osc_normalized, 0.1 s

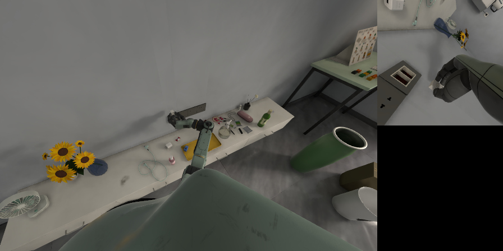R 474 -535 288, 91 -41 8, 42 91 -7, 19, tips 20 37 149, 30 76 150, 9 74 150, -13 51 67. Base. Head -59 52. Camera 69 -65 940, 32 -53 -78, -86 -51 0

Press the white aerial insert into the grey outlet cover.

[0.000, 0.000, -0.022, 0.000, 0.000, 0.000, 0.94, 0.000, 0.000, 0.000, 0.000, 0.000, 0.000, 0.000, 0.000, 0.000, 0.000, 0.000, 0.000, 0.000, 0.000, 0.000, 0.000, 0.000]
